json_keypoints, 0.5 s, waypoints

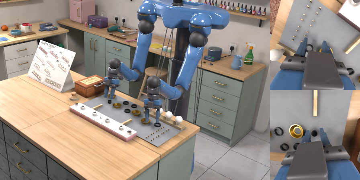R 523 -147 55, 35 9 -93, 17 -98 -3, 35. L 565 254 60, 23 21 -95, 35 -93 -12, 52. Base. Camera 1858 1199 999, -69 -58 -43, -66 75 4
{"right": {"points": [481.8, -157.7, 167.0, 518.5, -119.5, 55.8, 528.1, -174.0, 54.1]}, "left": {"points": [537.6, 228.8, 174.3, 577.3, 220.7, 55.8, 552.0, 287.1, 64.4]}, "base": [0.0, 0.0, 0.000]}

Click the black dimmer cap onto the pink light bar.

{"right": {"points": [470.2, -154.4, 160.2, 506.4, -115.8, 49.0, 520.2, -169.4, 48.7]}, "left": {"points": [493.0, 228.9, 156.1, 546.4, 239.4, 43.3, 490.2, 283.7, 43.5]}, "base": [0.0, 0.1, 0.000]}
